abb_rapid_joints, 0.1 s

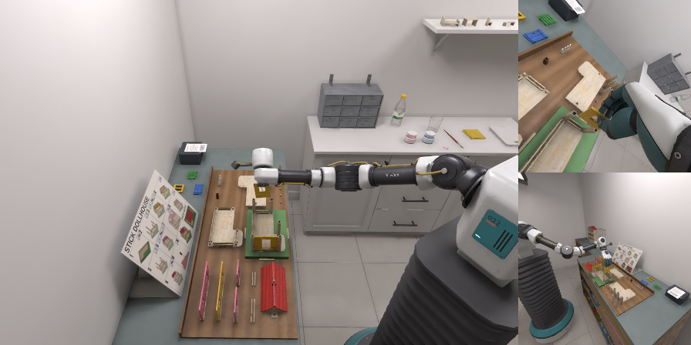R joints 27 53 59 11 -100 84, 329 -725 213, -6 8 -100, -43 -90 -5, 0, tips 17 42 122, 21 58 122, 5 57 121, -12 67 122, -28 69 109. Torso joints 457. Base. Camera 846 169 1119, -38 -67 -63, -87 49 0
MoveAbsJ [27.2,53.0,59.3,10.7,-100.0,84.1], vmax, fine, tool0;
g_MoveTo 0.3;
Set_thumb [16.7,42.1,121.6];
Set_index [21.3,58.1,121.8];
Set_middle [4.7,56.8,120.7];
Set_ring [-12.5,66.7,121.6];
Set_little [-27.9,69.4,109.4];
Set_torso [457.4];
Set_base [0.0,0.0,0.0];

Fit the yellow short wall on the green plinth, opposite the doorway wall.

MoveAbsJ [27.7,52.8,58.4,10.5,-99.7,83.6], vmax, fine, tool0;
g_MoveTo 0.0;
Set_thumb [16.8,47.1,119.9];
Set_index [21.5,55.9,121.1];
Set_middle [4.8,54.4,119.5];
Set_little [-27.8,69.3,109.4];
